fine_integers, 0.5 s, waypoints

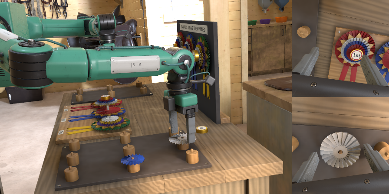R 630 -532 933, 0 0 -100, 24 -97 0, 86. L 482 78 1035, 0 0 -100, -1 -100 0, 80. Base. Camera 401 -1429 1281, 14 96 -24, 98 -17 -8
62953,-53216,93271,31143,3825,50,8583,48162,7824,103489,31404,-83,-12,8038,0,0,0

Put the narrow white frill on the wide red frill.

62917,-53227,92494,31130,3814,82,8582,48157,7841,103490,31405,-83,-11,8037,3,-10,-4
